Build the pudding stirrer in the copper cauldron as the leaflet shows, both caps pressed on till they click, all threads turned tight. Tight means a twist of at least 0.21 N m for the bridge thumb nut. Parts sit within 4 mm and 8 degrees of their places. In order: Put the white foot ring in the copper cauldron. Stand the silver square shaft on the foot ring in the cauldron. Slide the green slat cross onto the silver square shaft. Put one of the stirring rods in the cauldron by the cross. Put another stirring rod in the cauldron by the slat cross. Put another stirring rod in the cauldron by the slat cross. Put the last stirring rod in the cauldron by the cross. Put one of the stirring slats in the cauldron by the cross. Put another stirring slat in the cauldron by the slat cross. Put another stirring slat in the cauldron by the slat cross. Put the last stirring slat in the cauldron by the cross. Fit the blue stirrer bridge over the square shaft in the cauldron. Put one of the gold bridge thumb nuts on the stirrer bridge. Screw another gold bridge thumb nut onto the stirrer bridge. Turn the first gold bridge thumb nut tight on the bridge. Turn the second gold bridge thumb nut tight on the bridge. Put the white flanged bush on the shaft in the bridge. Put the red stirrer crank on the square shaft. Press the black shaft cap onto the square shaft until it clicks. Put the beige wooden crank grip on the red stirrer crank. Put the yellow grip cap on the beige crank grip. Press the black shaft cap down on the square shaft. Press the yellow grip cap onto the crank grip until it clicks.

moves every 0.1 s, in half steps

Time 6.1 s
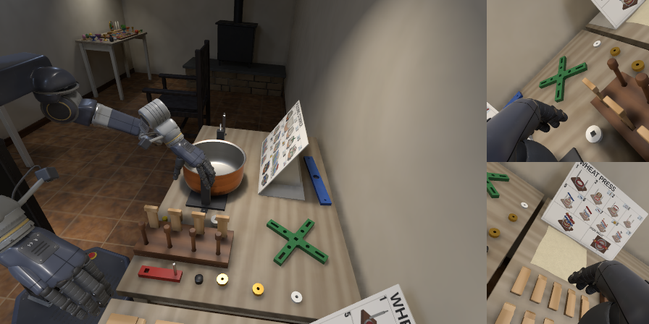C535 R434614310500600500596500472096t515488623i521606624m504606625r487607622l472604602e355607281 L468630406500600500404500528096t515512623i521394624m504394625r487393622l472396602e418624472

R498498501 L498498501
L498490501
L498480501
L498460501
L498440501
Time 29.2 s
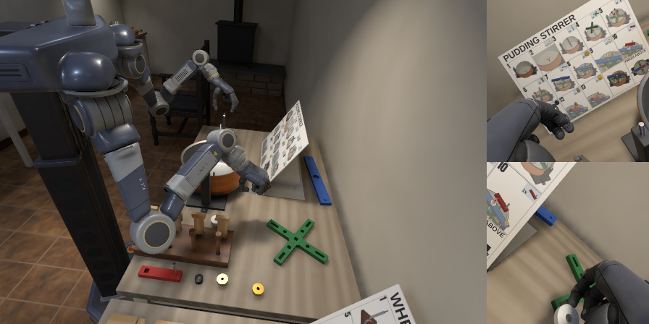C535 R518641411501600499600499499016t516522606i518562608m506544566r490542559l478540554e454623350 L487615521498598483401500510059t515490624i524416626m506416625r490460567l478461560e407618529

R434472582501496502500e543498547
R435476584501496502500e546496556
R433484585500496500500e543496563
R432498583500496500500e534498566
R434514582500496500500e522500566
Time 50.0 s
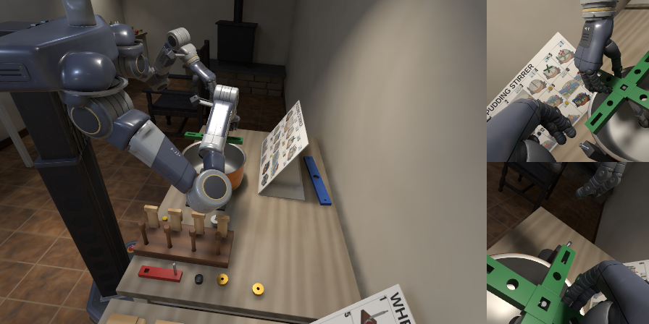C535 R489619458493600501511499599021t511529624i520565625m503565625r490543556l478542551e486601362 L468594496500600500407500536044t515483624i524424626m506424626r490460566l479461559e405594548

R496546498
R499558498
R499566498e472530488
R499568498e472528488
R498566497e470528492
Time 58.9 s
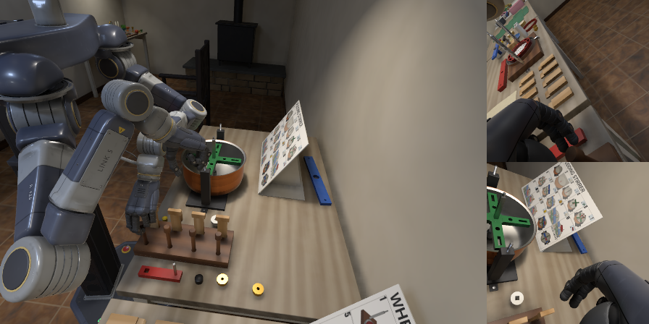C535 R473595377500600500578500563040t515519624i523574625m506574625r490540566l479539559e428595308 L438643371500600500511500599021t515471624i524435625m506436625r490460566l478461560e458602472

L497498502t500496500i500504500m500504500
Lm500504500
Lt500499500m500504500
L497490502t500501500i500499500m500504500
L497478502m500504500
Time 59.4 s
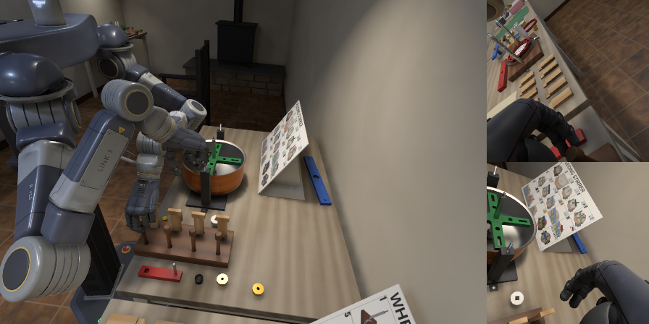C535 R473595377500600500578500563040t515519624i523574625m506574625r490540566l479539559e428595308 L437642371500600500511500599015t515470625i524438625m506441625r490460566l478461560e458602472

L498462501t500495499i499502500m500500499r500500499l500500499
L499450503t500494499m500500499r500500497l501500497
L499456503
L498472501t500499500i500503500m500502501r500500501l500500501
L497486502t500498501i501505500m500503501l500500502
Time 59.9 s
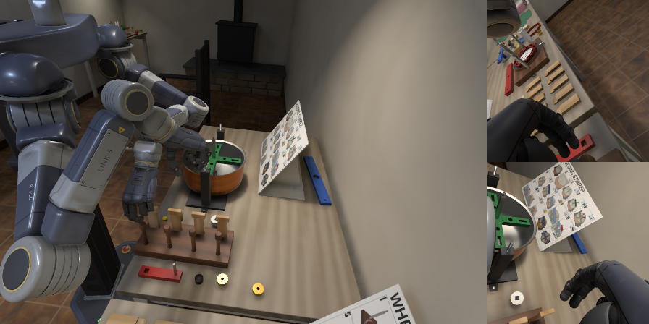C535 R473595377500600500578500563040t515519624i523574625m506574625r490540566l479539559e428595308 L437632371500600500511500599008t515465624i523440625m506443625r490460564l479461558e460598470

Lt500498501m500504501
Lt500496500i500505500m500505500
Lt500495500i500505500m500504500
Lt500495500i500505500
Lt500496500
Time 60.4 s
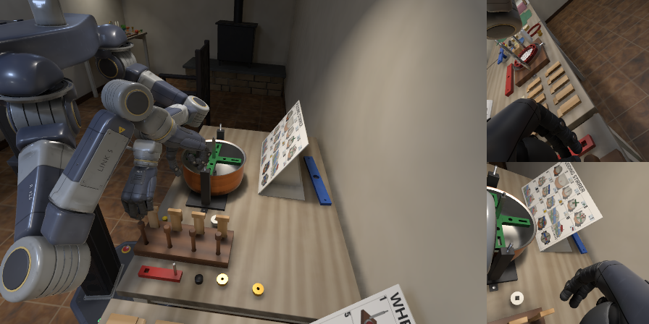C535 R473595377500600500578500563040t515519624i523574625m506574625r490540566l479539559e428595308 L437632371500600500511500599000t515461624i524447626m506449625r490460566l479461560e461598470

Lt500497499i499503499m500502499
Lt500493497i499504498m500504498r500500498l500500498
Lt500496498i499501499m500501499
Lt500508500i501490501m500490500r500500499l500500499
Lt500519501i501482501m501480501r500500501l500500501
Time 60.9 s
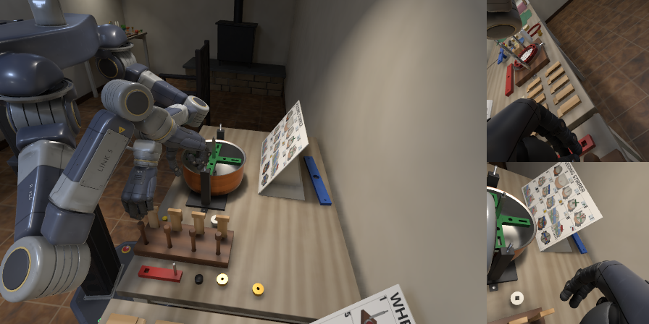C535 R473595377500600500578500563040t515519624i523574625m506574625r490540566l479539559e428595308 L437632371500600500511500599000t515458624i524449625m506449625r490460564l478461558e461598470

Lt500522501i501478501m500478501r500500502
Li499485500m500485500
hold
hold
hold
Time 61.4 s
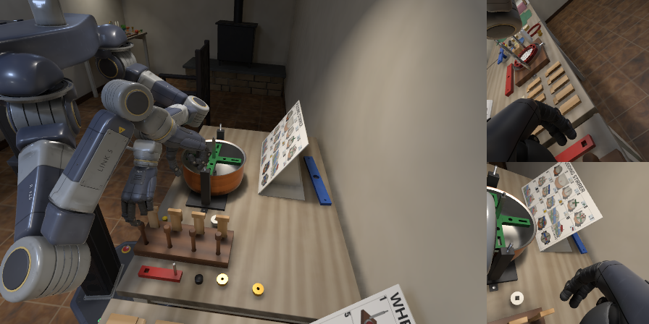C535 R473595377500600500578500563040t515519624i523574625m506574625r490540566l479539559e428595308 L437632371500600500511500599039t515481625i524426626m507426625r490460566l478461559e461598470

hold
hold
hold
hold
L498504501
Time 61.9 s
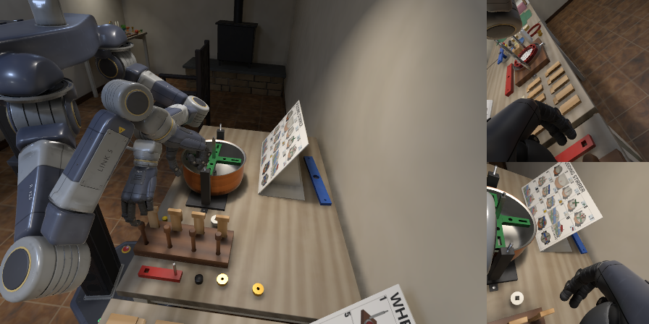C535 R473595377500600500578500563040t515519624i523574625m506574625r490540566l479539559e428595308 L437632371500600500511500599040t515481625i523426626m507426625r490460566l478461559e461598470

L498510501
L498512501
L499510503
L498506504
hold
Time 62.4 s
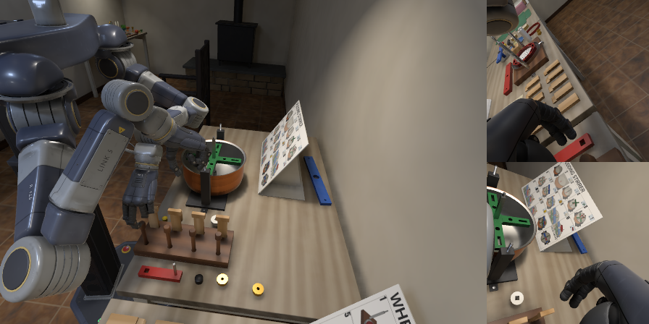C535 R473595377500600500578500563040t515519624i523574625m506574625r490540566l479539559e428595308 L438634371500600500511500599040t515481625i523426626m507426625r490460566l478461559e460599471

hold
hold
hold
hold
hold
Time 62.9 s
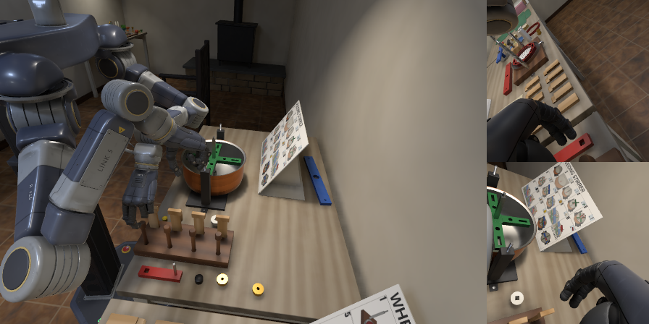C535 R473595377500600500578500563040t515519624i523574625m506574625r490540566l479539559e428595308 L437634371500600500511500599040t515481625i523426626m507426625r490460566l478461559e460599471

hold
hold
hold
hold
hold
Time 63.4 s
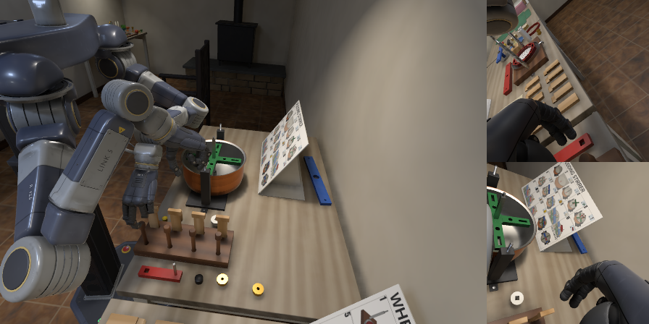C535 R473595377500600500578500563040t515519624i523574625m506574625r490540566l479539559e428595308 L437634371500600500511500599040t515481625i523426626m507426625r490460566l478461559e460599471

hold
L498516501t500493500i500506500m500505500
L498532501e494510506
L499536503t500493500i500507500m500505500
L499532503t500494500i500507500m500505500
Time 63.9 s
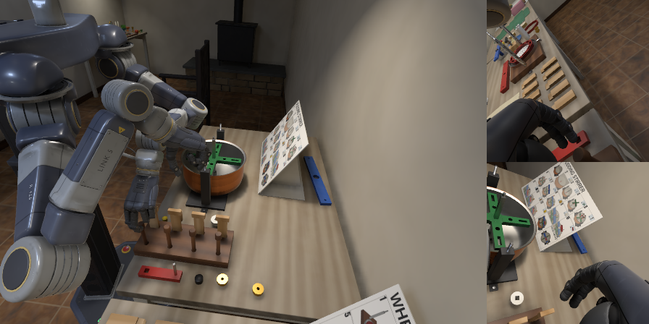C535 R473595377500600500578500563040t515519624i523574625m506574625r490540566l479539559e428595308 L438640371500600500511500599028t515475625i523432626m507430625r490460566l478461559e459601472

L498520501t500495500i500507500m500505500
L497510502t500495500i500507500m500505500
L497504502t500495500i500507500m500505500
Lt500499499i500502499m500505500
Lt500500499m500505500
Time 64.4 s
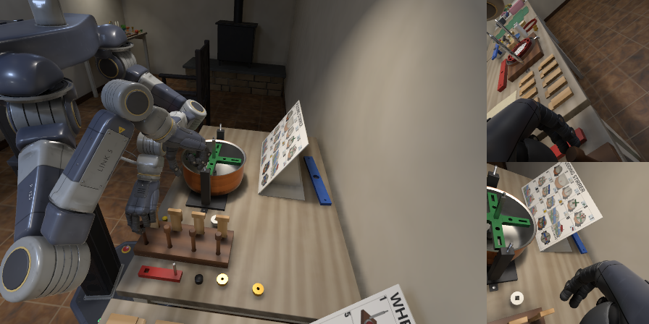C535 R472594377500600500578500563040t515519624i523574625m506574625r490540566l479539559e428595308 L438643371500600500511500599016t515470625i524440626m507438625r490460566l478461559e458603472

L498498501m500505500
L498490501m500505500
L497478502m500505500
L497462502m500506500
L498450501t500496499m500501499
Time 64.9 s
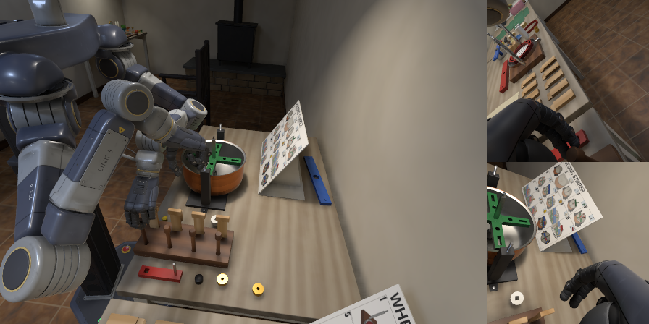C535 R473595377500600500578500563040t515519624i523574625m506574625r490540566l479539559e428595308 L438639371500600500511500599014t515471624i524439625m507445626r490460566l478461559e459601471

L498456501t500494499i500503500r500500498l501500498
L498472504i499503499r500500497
L498486504t501495499i499504499m499501499l501500497
Lm499503499r500500497
Ll500500498
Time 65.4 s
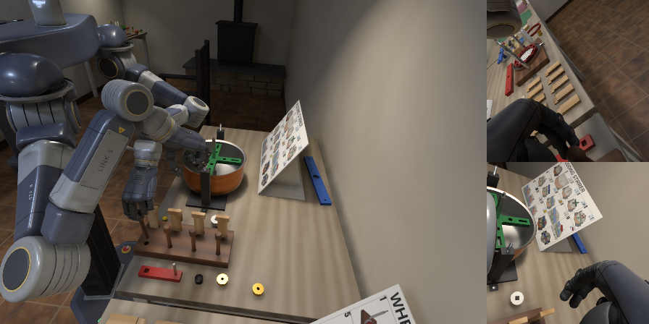C535 R473595377500600500578500563040t515519624i523574625m506574625r490540566l479539559e428595308 L438632371500600500511500599012t515469624i524439626m506445625r490460563l479461556e460598470

Lm500501500r500499498l500499498
L498496501
L501484506500498500500e508486502
L506468515500496500500i499505498r499499498
L512442525500494500500
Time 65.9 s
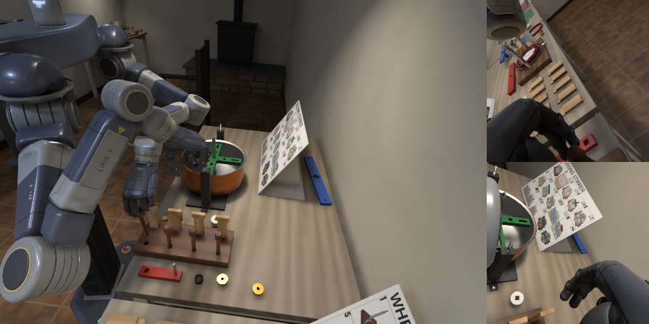C535 R473595377500600500578500563040t515519624i523574625m506574625r490540566l479539559e428595308 L438629372500600500510500600011t515469624i524439626m506446625r490459561l479460555e462596471

L518420536501492502500
L525414548501492502500
L534420559499492503500t500494499e513466543
L541434571499492503500t500493499l500500499e506474559
L546448580501492502500r500499499e499482570
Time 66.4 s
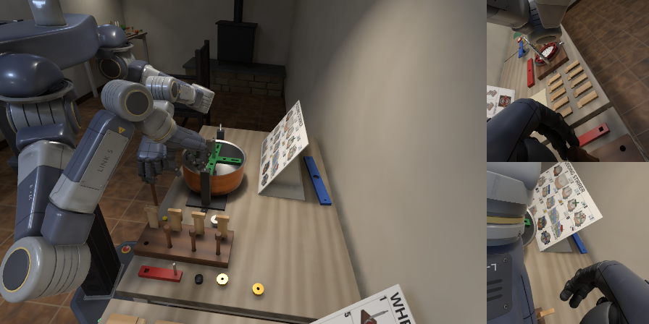C535 R473595377500600500578500563040t515519624i523574625m506574625r490540566l479539559e428595308 L446609384498600500502501600011t514469624i523440625m506446625r490459560l479460554e465588482

L549458585501492502500t501493498r500499498l500499499
L549462585499492503500i499505499m500501500l500499499
L549464585499492503500
L552464586501492502500
L552466586501492502500
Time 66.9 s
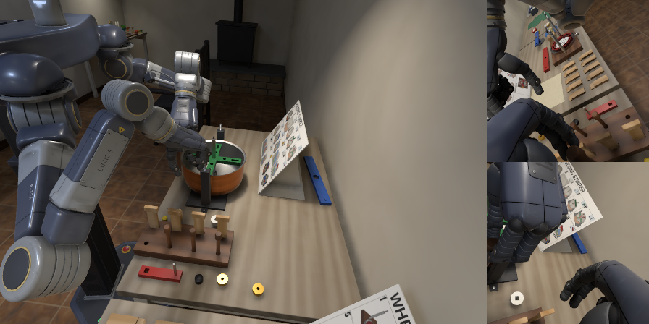C535 R473595377500600500578500563040t515519624i523574625m506574625r490540566l479539559e428595308 L462597409496600498493501600011t514468624i523439626m506445625r490458558l478459553e461587501

L550470587501492502500e474494559
L551484588501490502500e468498557
L554502589501490502500t501496499m500500499e462510554
L553520587499492503500r500500501e457524546
L551534584499492503500l501501501e455530538
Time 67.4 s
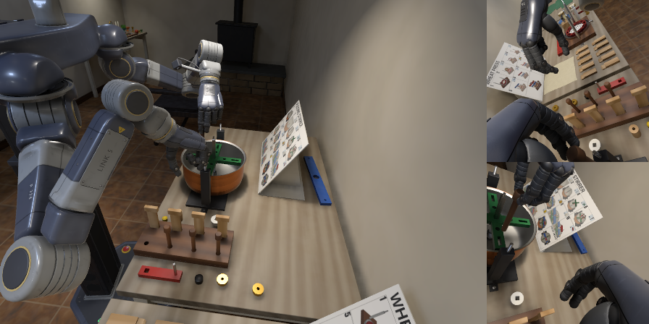C535 R472595377500600500578500563040t515519624i523574625m506574625r490540566l479539559e428595308 L477595433494600497485502599011t514469624i523439626m506445625r490458558l478459553e451589516

L548544583501492502500m500500501e456530532
L547546581501492502500e459526526
L547546577500492500500e464522521
L544544572500492500500
L529536550500494500500
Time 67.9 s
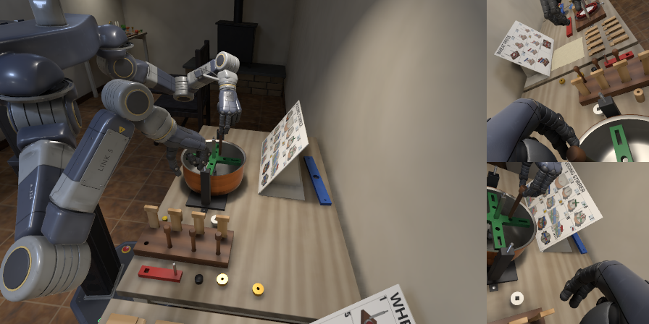C535 R473595377500600500578500563040t515519624i523574625m506574625r490540566l479539559e428595308 L490606453493600496478502598012t514469624i523440626m506445626r490458559l479460553e440596523

L513526527
L503514510
hold
hold
hold
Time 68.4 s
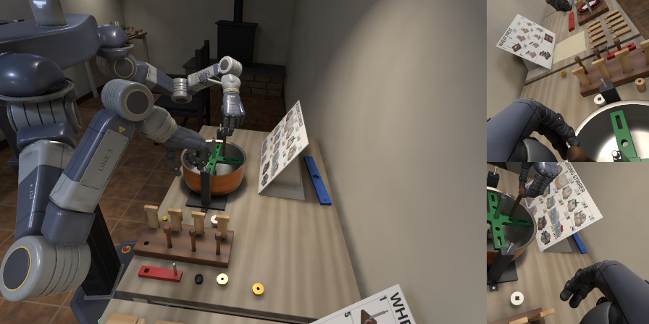C535 R472594377500600500578500563040t515519624i523574625m506574625r490540566l479539559e428595308 L493611458493600496476502597012t514469624i523440626m506445626r490458559l479460553e438598524

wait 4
L497498499
hold
hold
L497502499498498497500
L499506498499498494500
L497512499499500494500
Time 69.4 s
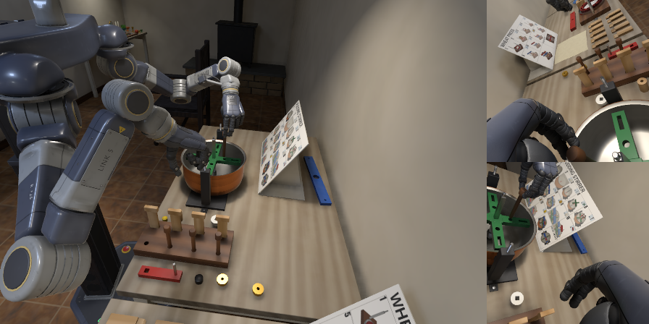C535 R473594377500600500578500563040t515519624i523574625m506574625r490540566l479539559e428595308 L493612458495600496475503597012t514469624i523440626m506445626r490458559l479460553e437599523

L498516501
L498518501
L498516501
hold
hold
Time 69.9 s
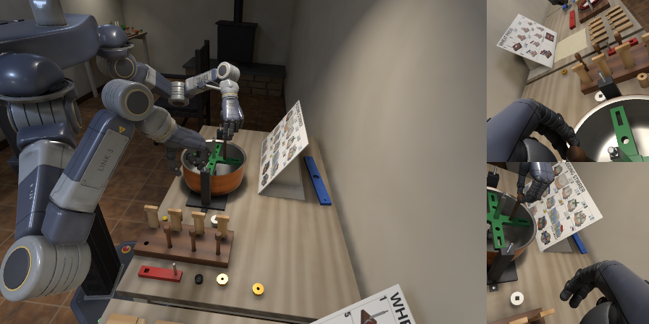C535 R473594377500600500578500563040t515519624i523574625m506574625r490540566l479539559e428595308 L493616458496600495476504597012t514469624i523440626m506445626r490458559l479460553e435602523

hold
L497514499
L497532499t502496499m500501499r500500501
L498550501
L498562501e477524492
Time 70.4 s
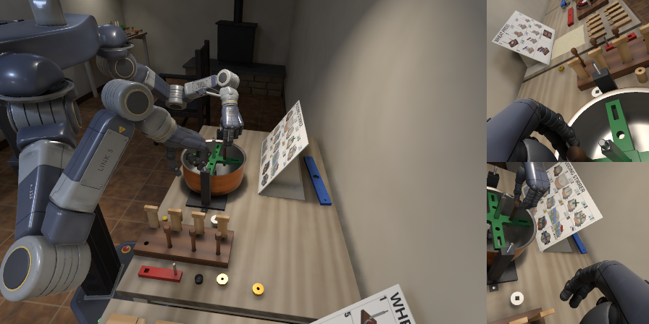C535 R473594377500600500578500563040t515519624i523574625m506574625r490540566l479539559e428595308 L493624458496600495476504597012t515469624i523440626m506445625r490458560l479460554e432605522

L498568501e477524492
L498566501
L497550499
L497530499
L498514501
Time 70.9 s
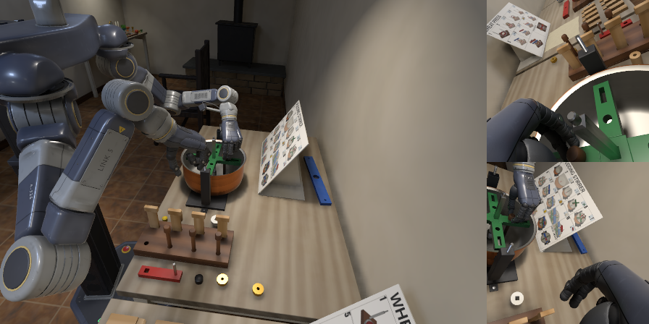C535 R473594377500600500578500563040t515519624i523574625m506574625r490540566l479539559e428595308 L493638458496600495476504597012t515470624i523440626m506446625r490458560l479460554e427611519

hold
hold
hold
R506500494500504500500 Lt500498499i500502499
R521500488500506500500 L498496501t499500500i500501500
R541498479500510500500 Lt500501500i500498500m500498500
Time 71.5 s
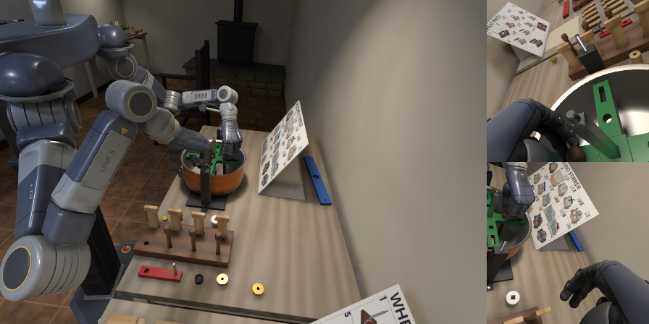C535 R476595375500600500580500560040t515519624i523574625m506574625r490540566l479539559e428595308 L493638458496600495476504597013t514471624i524439626m506446625r490458560l479460554e427612519

R558498469500516500500 L497498499t500503500i500497500m500497500
R570500462500520500500 Lt501504500i500496500m500495500
R574500460499520498500 L497496499t501508500i500492500m500488500r500501502l500500501
R570498462499518498500e512484497 L498484501t500510500i500489500m500483500r500502503l500501503
R562498464499518498500 L497468499t500506500r500501505l500501504
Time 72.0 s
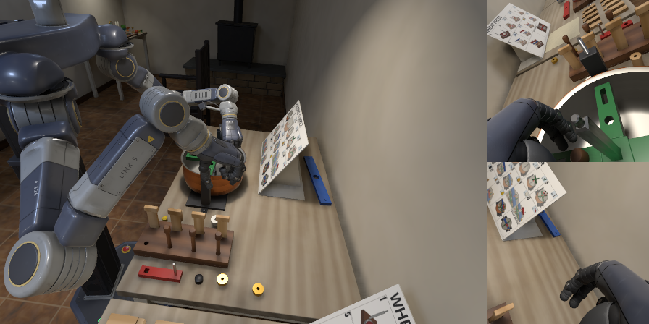C535 R496595364500600500589500545040t515519624i523574625m506574625r490540566l479539559e431593308 L493636458496600495476504597035t515480624i523429626m506430625r490460562l478460556e427611519

R545498474499514498500 L493442492500498500500r500501503l501501504
R527498487499508498500 L489420481r500500502
R510498494 L484412465502496499500r500500502e540462509
L478418450502494499500l500500501e541462504
L470442432502496499500e540476489
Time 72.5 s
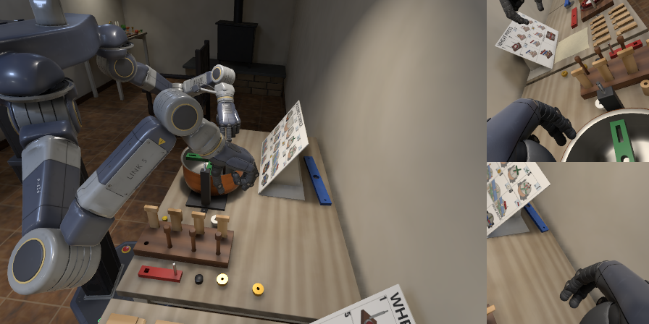C535 R501595361500600500591500540040t515519624i523574625m506574625r490540566l479539559e433591308 L489615448497600496472503596040t515481624i524426626m506426625r490460566l479461559e436603521

L463470415502496499500e538488478
L460490407502494499500
L462498406
L460504407499496498500
L459508406499494498500
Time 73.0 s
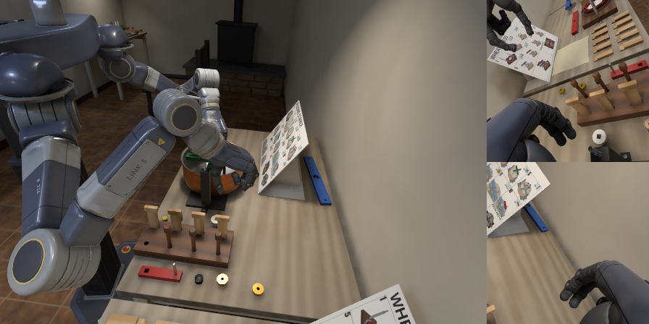C535 R501595361500600500591500540040t515519624i523574625m506574625r490540566l479539559e433591308 L479614423498600498468502595040t515481624i524426626m506426625r490460566l479461559e446601512

L459514406500494500500
L459520408502496499500e535496445
L461524409501496497500e532496443
L462526411499496498500
L462530414500496500500
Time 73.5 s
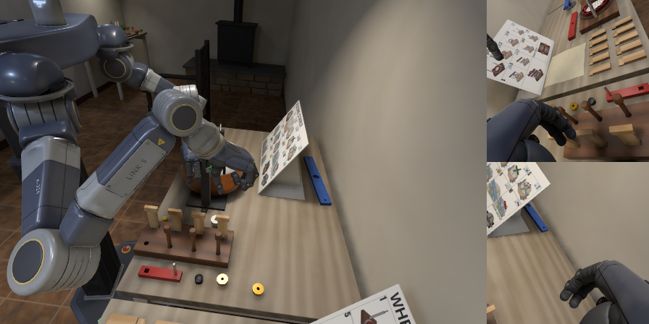C535 R501595361500600500591500540040t515519624i523574625m506574625r490540566l479539559e433591308 L468620397499600499464501593040t515481624i524426626m506426625r490460566l479461559e455601495

L462530414502494499500
L462530411
L461532412499496498500
L464532417499494498500e505498425
L466530425e504494431
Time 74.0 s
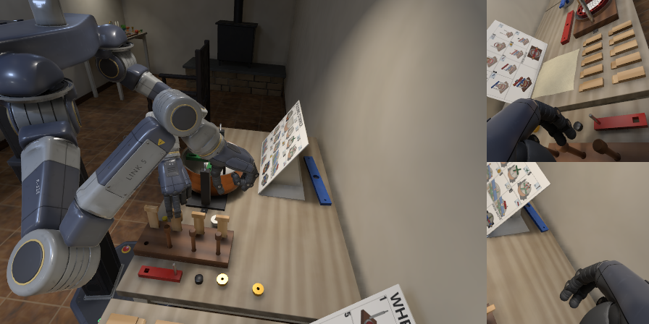C535 R501595361500600500591500540040t515519624i523574625m506574625r490540566l479539559e433591308 L458629373500600500460500592040t515481624i524426626m506426625r490460566l479461559e458602473

L478528455499498498500
L491528484
L497518499
hold
hold
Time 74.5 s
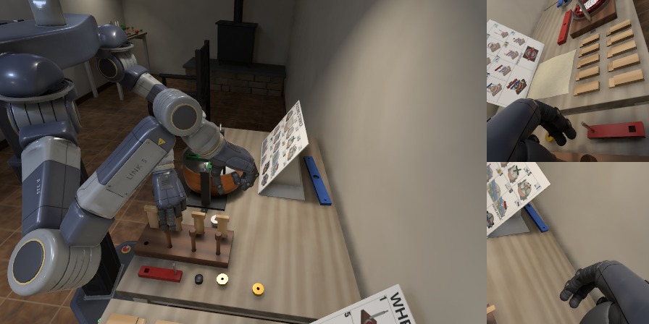C535 R501595361500600500591500540040t515519624i523574625m506574625r490540566l479539559e433591308 L457634368500600500459500591040t515481624i524426626m506426625r490460566l479461559e457603468

hold
L497516502t500496500i500505500m500503500
L495532503t500495500m500504500
L496536505i500506500
L498532504t500496500i500506499m500504500
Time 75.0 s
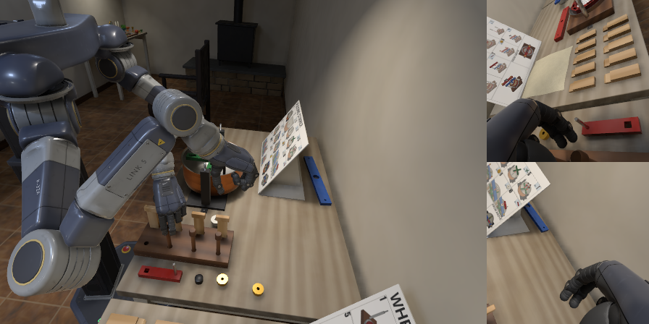C535 R501595361500600500591500540040t515519624i523574625m506574625r490540566l479539559e433591308 L456641369500600500460500591031t515476624i524432626m506429625r490460566l479461559e455606469

L497522502i500506500m500504501
L499512503t500497500i500505500m500504500
Lt500496500i500504500m500505500
Lt500496500i500505500m500505500
L497498502t500496500i500505500m500505500
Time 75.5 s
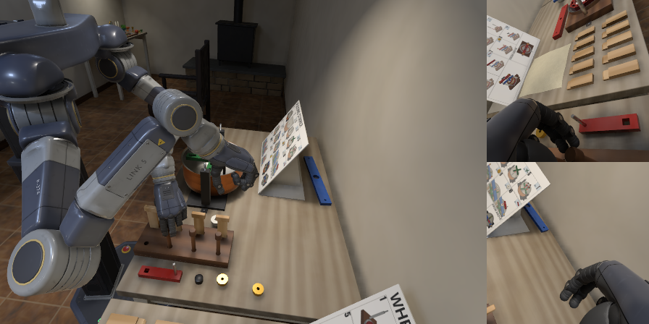C535 R501595361500600500591500540040t515519624i523574625m506574625r490540566l479539559e433591308 L456643369500600500459500591018t515471624i524439626m506437625r490460566l479461559e454607470

Lt500496500i500505500m500505500
Lt500501500i500500499m500505500
L498496501m500505500
L498490501m500505500
L498478501i500499500m500505500
